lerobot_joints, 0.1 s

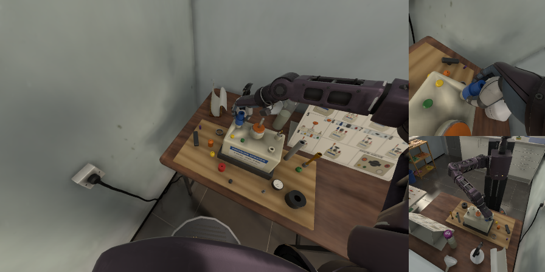R joints 104 42 -116 97 106 -36 -10, 531 -84 204, -2 1 -100, 54 84 0, 27, tips 13 18 104, 20 57 106, 5 57 105, -8 35 47, -19 35 43. Torso joints 649. Base. Camera 124 7 612, 59 8 -80, 12 -99 0
{"j1.pos": 103.8, "j2.pos": 42.1, "j3.pos": -115.9, "j4.pos": 97.0, "j5.pos": 105.7, "j6.pos": -36.2, "j7.pos": -9.9, "grip.pos": 33, "thumb_x.pos": 12.7, "thumb_y.pos": 17.8, "thumb_z.pos": 104.5, "index_x.pos": 19.9, "index_y.pos": 56.8, "index_z.pos": 105.5, "middle_x.pos": 5.1, "middle_y.pos": 57.4, "middle_z.pos": 104.5, "ring_x.pos": -8.1, "ring_y.pos": 35.2, "ring_z.pos": 47.3, "little_x.pos": -18.5, "little_y.pos": 34.9, "little_z.pos": 42.6, "t1.pos": 649.3, "forward.pos": 0.0, "left.pos": 0.0, "turn_left.pos": 0.0}

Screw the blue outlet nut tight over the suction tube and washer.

{"j1.pos": 103.7, "j2.pos": 41.8, "j3.pos": -116.8, "j4.pos": 97.0, "j5.pos": 105.6, "j6.pos": -35.1, "j7.pos": -10.0, "grip.pos": 15, "thumb_x.pos": 13.8, "thumb_y.pos": 36.0, "thumb_z.pos": 99.5, "index_x.pos": 19.2, "index_y.pos": 47.2, "index_z.pos": 102.8, "middle_x.pos": 5.0, "middle_y.pos": 49.6, "middle_z.pos": 101.8, "ring_x.pos": -8.1, "ring_y.pos": 35.4, "ring_z.pos": 47.2, "little_x.pos": -18.1, "little_y.pos": 35.0, "little_z.pos": 43.3, "t1.pos": 649.2, "forward.pos": 0.0, "left.pos": 0.0, "turn_left.pos": 0.0}
